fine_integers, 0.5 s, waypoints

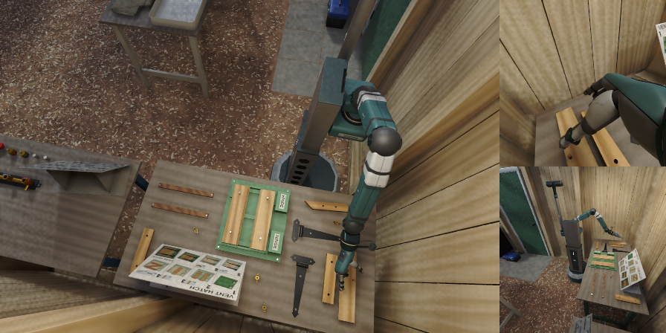R 146 -714 1013, 57 -50 -65, -66 -75 0, 70, tips 15 -12 123, 15 101 125, 7 44 74. Base. Camera -244 -801 2198, -10 37 -92, 97 23 -1
14603,-71443,101250,24395,-9250,11309,6950,1537,-1198,12303,1526,10120,12513,658,4385,7448,0,0,0

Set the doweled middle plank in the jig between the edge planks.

14580,-71440,101259,24394,-9249,11320,6955,1538,-1201,12301,1515,10541,12342,661,4384,7436,3403,-6,-39
